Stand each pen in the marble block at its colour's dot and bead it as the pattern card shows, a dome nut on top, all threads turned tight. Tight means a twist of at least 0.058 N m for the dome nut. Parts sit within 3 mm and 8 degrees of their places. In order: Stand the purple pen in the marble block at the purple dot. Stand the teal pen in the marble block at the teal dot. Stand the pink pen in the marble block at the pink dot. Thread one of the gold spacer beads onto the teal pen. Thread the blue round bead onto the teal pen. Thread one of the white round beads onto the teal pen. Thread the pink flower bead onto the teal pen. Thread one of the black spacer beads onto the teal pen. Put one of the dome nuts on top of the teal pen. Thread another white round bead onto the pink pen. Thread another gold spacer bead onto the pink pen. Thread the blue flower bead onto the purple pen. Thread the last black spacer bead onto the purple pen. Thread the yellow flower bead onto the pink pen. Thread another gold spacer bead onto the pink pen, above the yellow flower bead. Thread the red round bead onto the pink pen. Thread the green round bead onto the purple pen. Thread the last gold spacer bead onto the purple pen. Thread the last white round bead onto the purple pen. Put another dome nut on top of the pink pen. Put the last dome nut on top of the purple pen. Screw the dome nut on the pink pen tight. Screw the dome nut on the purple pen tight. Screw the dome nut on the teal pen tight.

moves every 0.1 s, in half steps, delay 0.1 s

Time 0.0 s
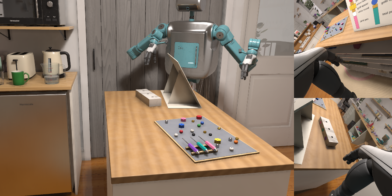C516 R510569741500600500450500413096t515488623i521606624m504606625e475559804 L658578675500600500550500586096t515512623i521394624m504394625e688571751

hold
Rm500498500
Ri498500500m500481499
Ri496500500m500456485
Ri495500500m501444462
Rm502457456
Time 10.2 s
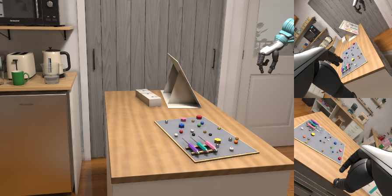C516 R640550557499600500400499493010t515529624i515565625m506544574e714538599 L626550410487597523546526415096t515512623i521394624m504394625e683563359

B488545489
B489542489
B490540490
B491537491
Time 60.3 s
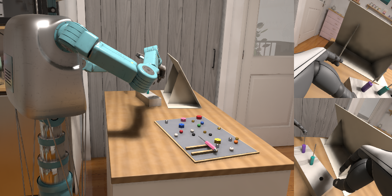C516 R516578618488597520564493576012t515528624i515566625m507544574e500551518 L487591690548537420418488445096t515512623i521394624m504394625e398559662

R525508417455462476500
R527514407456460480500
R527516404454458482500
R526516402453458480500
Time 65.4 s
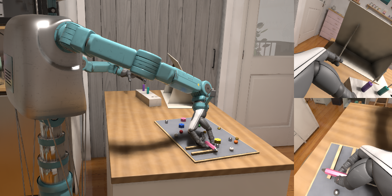C516 R561609486554570453416547473000t515536624i516558625m507544571e501536489 L487591690548537420418488445096t515512623i521394624m504394625e397559662

Rm500500497
Rm500500497
hold
R499494499m500500497
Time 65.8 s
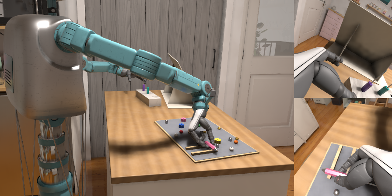C516 R561609486554570453416547473001t515536624i516558625m507544567e501536489 L487591690548537420418488445096t515512623i521394624m504394625e397559662

R495486497
R487474498m500500497
R479460503501500499500
R472454525509500495500e490466461
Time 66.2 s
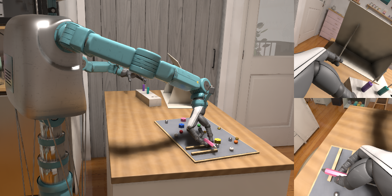C516 R559603486555570453416547473001t515536624i516558625m507544564e500533484 L487591690548537420418488445096t515512623i521394624m504394625e397559662

R469460559519500491500m500501498
R469466586525500489500
R469470597528500489500
R470472599528502489500
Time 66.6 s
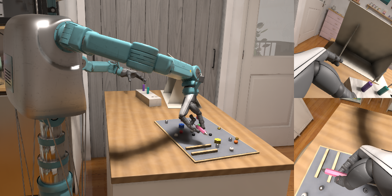C516 R552595502560572465420557481001t515536624i516558625m507545562e498528478 L487591690548537420418488445096t515512623i521394624m504394625e398559662

R470474599529502490500
R470480602530502492500
R470486602530504495500
R470490602529504496500
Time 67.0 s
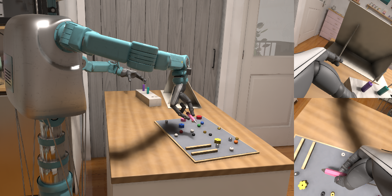C516 R545591524564574479424565496001t515536624i516558625m507545562e499527480 L487591690548537420418488445096t515512623i521394624m504394625e398559662

R470492602531504496500
R470494602531504496500e511502522
R470492602530504498500
R470492602531506499500
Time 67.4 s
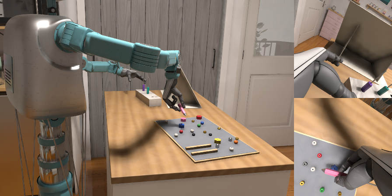C516 R539589546566575494426566513001t515536624i516558625m507545562e501529485 L487591690548537420418488445096t515512623i521394624m504394625e397559662

R470492602531506502500
R470492602531506505500
R470492602531506505500
R470492602531506505500
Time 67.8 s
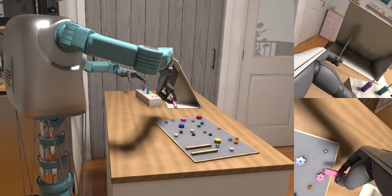C516 R532588568564577507425559531001t515536624i516558625m507545562e503532493 L487591690548537420418488445096t515512623i521394624m504394625e397559662

R471492600531506505500
R471492600531506508500
R471494600529506512500
R470492602529504515500
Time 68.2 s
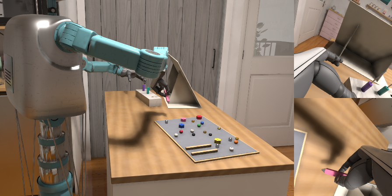C516 R525586591559578521424546546001t515536624i516558625m507545562e504537503 L487591690548537420418488445096t515512623i521394624m504394625e397559662

R471492603529504515500e501518552
R472494602529506515500
R471496600529506515500
R470506599530506516500
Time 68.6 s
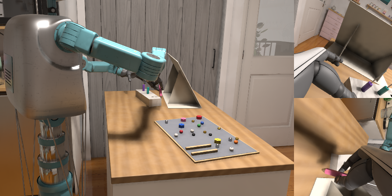C516 R518585613552578535422526557001t515536624i516558625m507545562e504542515 L487591690548537420418488445096t515512623i521394624m504394625e397559662

R473516599531506520500
R476520588527504521500
R482518570522502516500
R487514543515502511500
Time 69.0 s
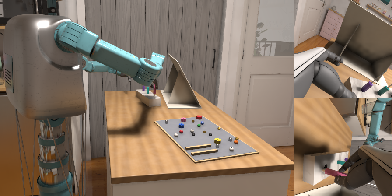C516 R512588632542577548422504562001t515536624i516558625m507545562e499549526 L487591690548537420418488445096t515512623i521394624m504394625e397559662

R495506518
hold
hold
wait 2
R501506499504496504500
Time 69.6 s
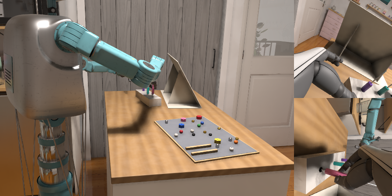C516 R512589634540577550422500563001t515536624i516558625m507545562e499551528 L487591690548537420418488445096t515512623i521394624m504394625e397559662

R504510499505494509500
R506512500499496511500t502510497
R501512501492500512500
R499512501488500511500
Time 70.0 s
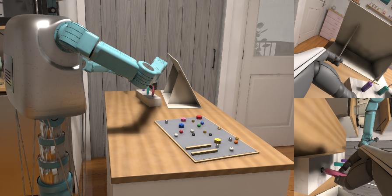C516 R512591634534579552420495560001t515536624i516558625m507545562e498552530 L487591690548537420418488445096t515512623i521394624m504394625e397559662

R500510500488500508500
R500506500494500505500
R500506500
hold
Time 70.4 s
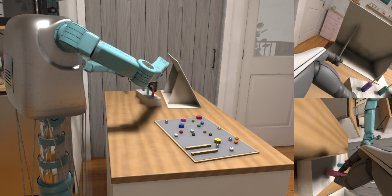C516 R512593634530583546421494561001t516536624i516558625m507545562e497551532 L487591690548537420418488445096t515512623i521394624m504394625e397559662

R499502499503500497500
R499502499512500489500
R499504496521500481500
R499504496525500480500e494520457
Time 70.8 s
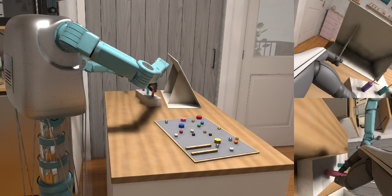C516 R512593634534579551421495561001t515536624i516558625m507545562e497554528 L487591690548537420418488445096t515512623i521394624m504394625e397559662

R497504497525500480500
R496504496521500481500
R496504496516500485500
hold
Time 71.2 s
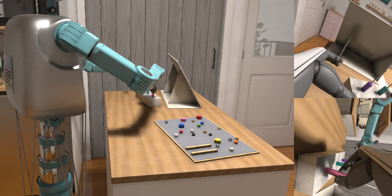C516 R512594634544564563420495560001t516536624i516558625m507545562e495558521 L487591690548537420418488445096t515512623i521394624m504394625e398559662

R499502499503500497500
R499504499
R497506497
R497506497
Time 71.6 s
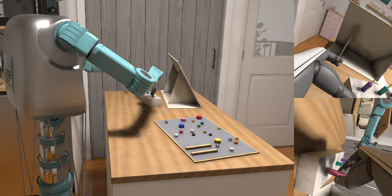C516 R511594634545561565420496560001t516536624i516558625m507545562e495558520 L487591690548537420418488445096t515512623i521394624m504394625e398559662

R497504497
R499502499
hold
hold
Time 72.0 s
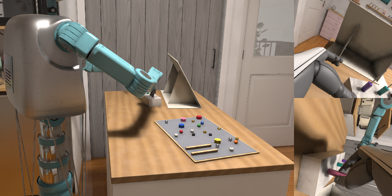C516 R511595633545561565420496560001t516536624i516558625m507545562e495559520 L487591690548537420418488445096t515512623i521394624m504394625e398559662

R499506499
R499510499
R499514499
R500516500
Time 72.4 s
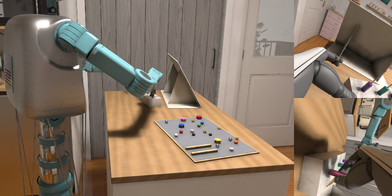C516 R511596633545561565420496560001t516536624i516558625m507545562e494559520 L487591690548537420418488445096t515512623i521394624m504394625e398559662

R500514500
R500508500
R500504500
hold
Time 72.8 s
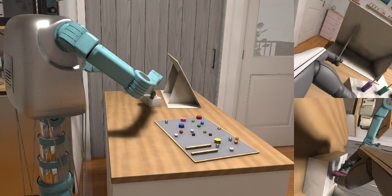C516 R511599633545561565420495560001t516536624i516558625m507545562e493560520 L487591690548537420418488445096t515512623i521394624m504394625e398559662

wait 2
Rt502507498i501493498
Rt500502499i500498499
Rt500499500i500501500
Rt500499500i500501500
Rt500498500i500502500
Rt501498500i500502500
Rt500494500i499505500m500500502
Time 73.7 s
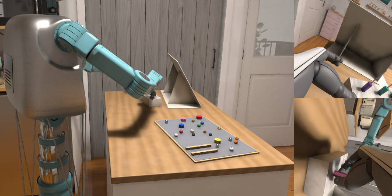C516 R511599633545561565420496560005t515533624i516561625m507545562e493560520 L487591690548537420418488445096t515512623i521394624m504394625e398559662

hold
Rm500499507
Rm500499504
R499498499m499499507
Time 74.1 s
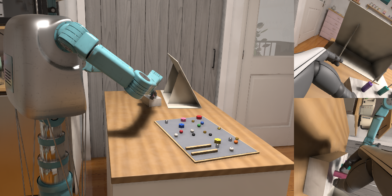C516 R511599633545561565420496560011t515528624i515565625m507544568e493560520 L487591690548537420418488445096t515512623i521394624m504394625e398559662

R490486485m499500505
R480470472m500500505
R479454470
R483446475m500500502
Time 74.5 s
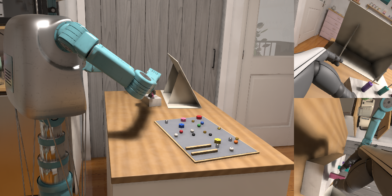C516 R508593628545561565420496560012t515528624i515566626m507544573e495558514 L487591690548537420418488445096t515512623i521394624m504394625e398559662

R488438484
R492434491
R493432493
R495434494
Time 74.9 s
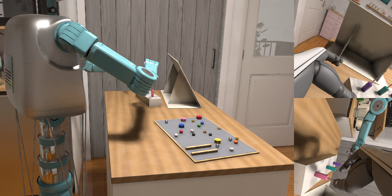C516 R506579625545561565420496560011t515528624i515566626m506543574e498554511 L487591690548537420418488445096t515512623i521394624m504394625e398559662

R496444493
R498454494
R497474497
hold
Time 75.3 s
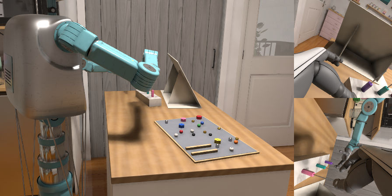C516 R505570624545561565420496560011t515528624i515566626m506543574e500550510 L487591690548537420418488445096t515512623i521394624m504394625e398559662

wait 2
R500500500t500499500i500502500
Rt499490502i499512502
Rt499476502i499525501
Rt500469500i500531499
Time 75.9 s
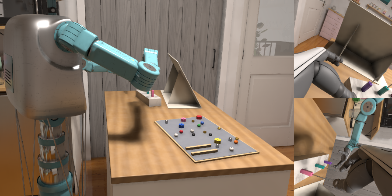C516 R505570624545561565420496560020t515523625i515572627m506544574e500550510 L487591690548537420418488445096t515512623i521394624m504394625e398559662

Rt501469497i501528496
hold
hold
hold
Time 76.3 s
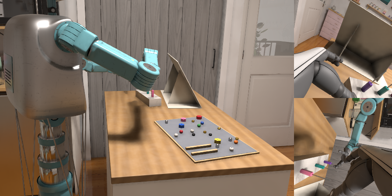C516 R505570624545561565420496560069t515490624i515604624m506544574e500550510 L487591690548537420418488445096t515512623i521394624m504394625e398559662

Ri500501500
hold
hold
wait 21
R518498481494518508500t500503501i500491502
